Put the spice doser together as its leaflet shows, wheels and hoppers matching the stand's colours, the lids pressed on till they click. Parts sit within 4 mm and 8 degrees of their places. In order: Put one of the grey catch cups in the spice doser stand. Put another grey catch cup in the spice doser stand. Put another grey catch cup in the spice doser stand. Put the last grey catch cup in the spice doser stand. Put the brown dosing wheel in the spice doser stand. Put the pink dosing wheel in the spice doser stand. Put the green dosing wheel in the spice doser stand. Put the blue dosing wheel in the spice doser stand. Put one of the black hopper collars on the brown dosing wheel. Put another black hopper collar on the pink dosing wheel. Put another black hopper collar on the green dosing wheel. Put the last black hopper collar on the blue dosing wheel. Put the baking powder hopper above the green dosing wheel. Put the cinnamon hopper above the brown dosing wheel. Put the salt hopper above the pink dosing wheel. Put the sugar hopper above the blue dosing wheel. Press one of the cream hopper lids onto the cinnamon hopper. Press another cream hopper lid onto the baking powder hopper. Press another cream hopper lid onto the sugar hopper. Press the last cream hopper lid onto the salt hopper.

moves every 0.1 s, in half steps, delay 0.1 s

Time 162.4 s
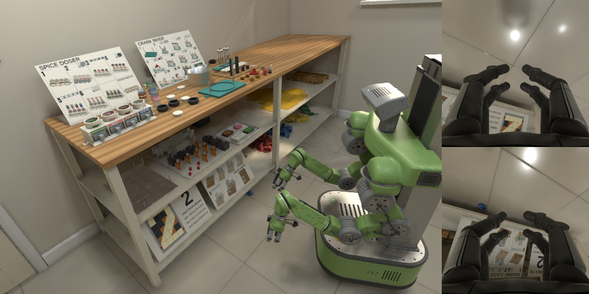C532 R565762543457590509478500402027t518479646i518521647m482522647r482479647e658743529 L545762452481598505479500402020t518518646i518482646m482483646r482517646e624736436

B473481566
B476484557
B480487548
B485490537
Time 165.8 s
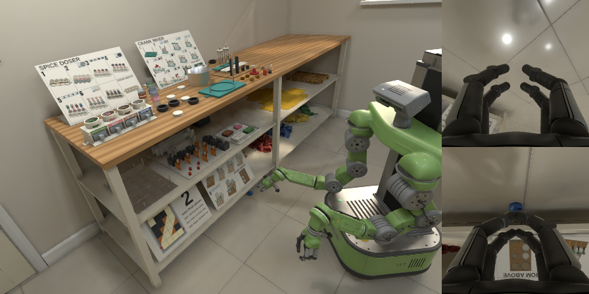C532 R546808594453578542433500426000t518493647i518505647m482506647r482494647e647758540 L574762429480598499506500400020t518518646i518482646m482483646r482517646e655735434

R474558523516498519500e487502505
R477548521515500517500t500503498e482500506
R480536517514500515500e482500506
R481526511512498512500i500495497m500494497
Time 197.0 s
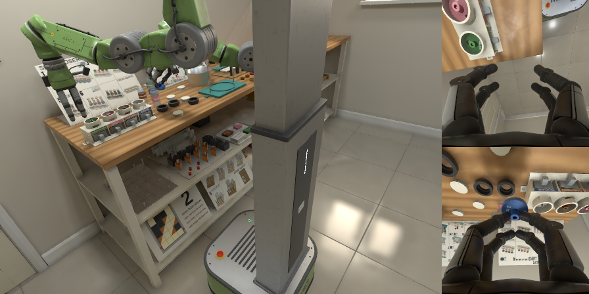C532 R425579527454580538437500422010t518486646i518513646m482507644r482492644e527556494 L369579452500600500558500419061t518538646i518462646m482462646r482538646e444530427

B515510489
B510506492
hold
hold
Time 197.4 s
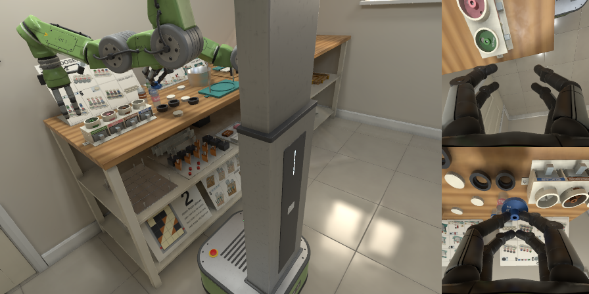C532 R421579530455580539435500424010t518486646i518513646m482507644r482492644e521556495 L363579458500600500556500417061t518538646i518462646m482462646r482538646e435530431

hold
R486498492
R462502483
R435504474501502502500
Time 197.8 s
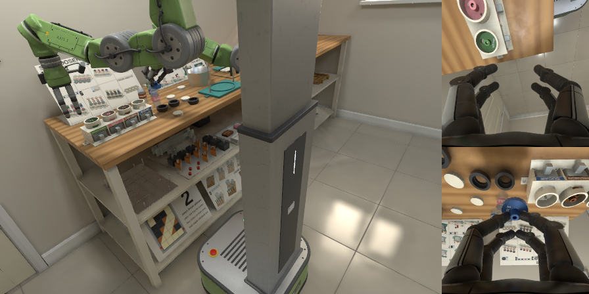C532 R419579529455580539435500424010t518486646i518513646m482507644r482492644e520556495 L364578458500600500556500417061t518538646i518462646m482462646r482538646e435530432

R420508468
R421516466499502503500t500506498i500493498m500498500r500502500
R433526470t500507498i500491497m500497499r500503499
R460534480t500508497i500490496m500495498r500505498
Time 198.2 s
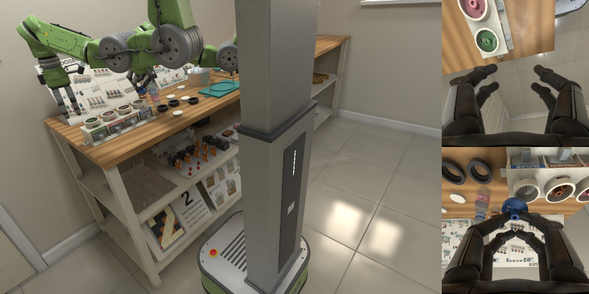C532 R403582523455580540433500426010t518487646i518513646m482507644r482492644e507554495 L363579458500600500556500417061t518538646i518462646m482462646r482538646e435530432

R485534490i500488495m500494497r500506497
R500524496t500509496i500486494m500493496r500507497
Rt500508497i499488495m500495498r500505498
Rt501504498i499493497m500499500r500501500
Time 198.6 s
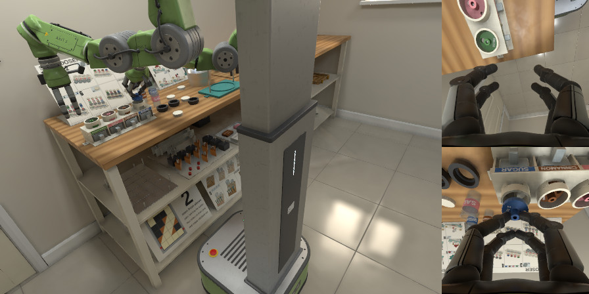C532 R399587521455580540433500425009t518487646i518512646m482506644r482493644e503554494 L364578458500600500556500417061t518538646i518462646m482462646r482538646e435530432

Rt501503499i499494498m500501501r500499501
R503500501i499494498
R500508500i499494498
R500516500i499495498
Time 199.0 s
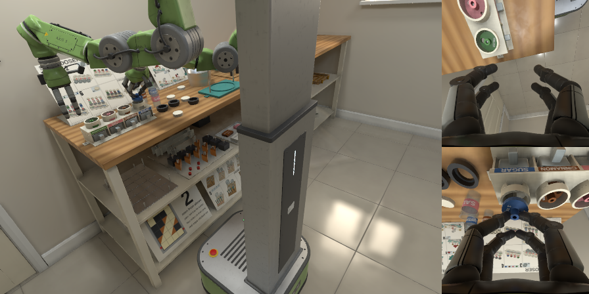C532 R399588521455580540434499425010t519486647i518513646m482507645r482492645e503554494 L363579458500600500556500417061t518538646i518462646m482462646r482538646e435530432

R503516498
R505510497498500497500
R504506500491500489500
R499504503484500481500
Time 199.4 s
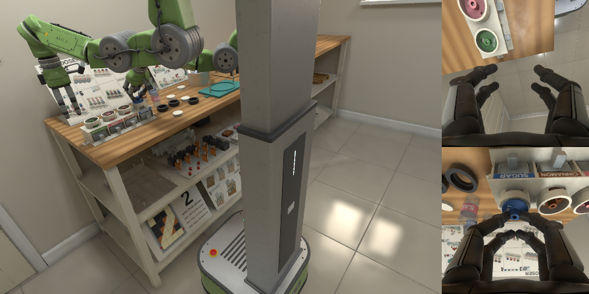C532 R399591521456581539434500425010t519486647i518513646m482507645r482492645e503555494 L363578458500600500556500417061t518538646i518462646m482462646r482538646e435530432

R495506508479500477500
R493508509478500476500
R493508509483500482500
R497510507489500490500t499506498i500493498m500498499r500502499
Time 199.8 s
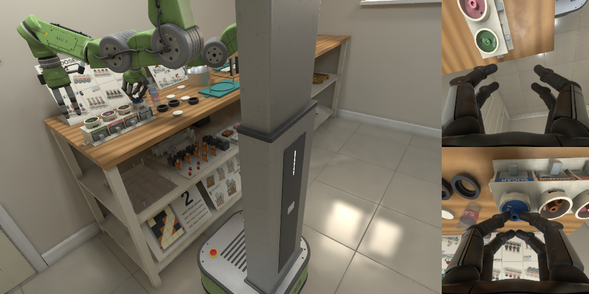C532 R398593522470591527433500425010t519486647i518513646m482507645r482492645e494550497 L363579458500600500556500417061t518538646i518462646m482462646r482538646e435530432

R501516502495500496500t499505498i500494498m500500499r500501499
R503518501
Rt500504498
R503502501
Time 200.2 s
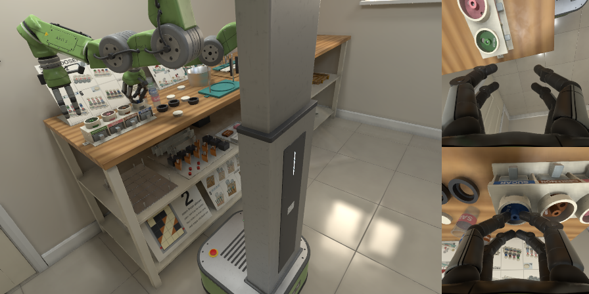C532 R398597522473593524433500425010t518487647i518513646m482507644r482493644e491548498 L363578458500600500556500417061t518538646i518462646m482462646r482538646e435530432

hold
hold
R503500501t500502499i500497499
Rt500501500i500501500
Rt500499500m500501500r500499500
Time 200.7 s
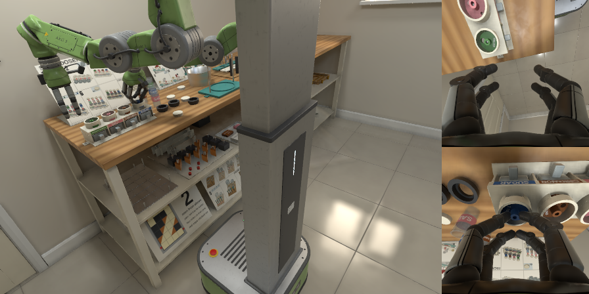C532 R398597522472593524433500425010t518486646i518513646m482507644r482493644e491548498 L363578458500600500556500417061t518538646i518462646m482462646r482538646e435530432

Rt500498500i500502500m500502500r500498500
Rt500498500i500503500m500503500r500497500
Rt500497500i500504500m500504500r500496500
Rt500497500i500505501
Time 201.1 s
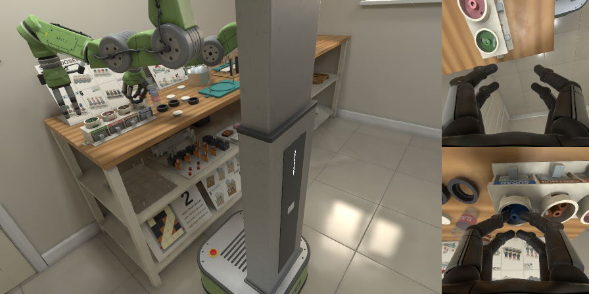C532 R398597522472593524433500425012t518485646i518513646m482509644r482491644e491549498 L363578458500600500556500417061t518538646i518462646m482462646r482538646e435530432

Rt500497500i500506501
Rt500496500
Ri500507501
R504490500t500496501i500507502 L511498510
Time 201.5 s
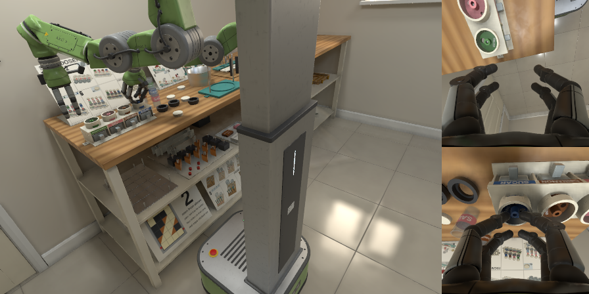C532 R398597522472593524433500425014t518484646i518514645m482512644r482488644e491548498 L363578458500600500556500417061t518538646i518462646m482462646r482538646e435530432

R507472503499500498500i500507502 L523500526
R508466505i500506502 L526500531
R505476504t500500501i500500501m500502501r500498501 L518500519
Rt500501500i500497500m500504502r500496502
